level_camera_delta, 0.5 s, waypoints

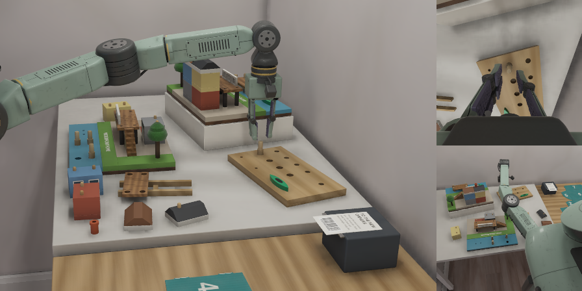R 120 562 1590, 0 100 0, 98 0 18, 28. Base. Camera 645, 1 36 93, 100 -2 0

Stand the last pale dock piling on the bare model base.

R501531501 B500500500
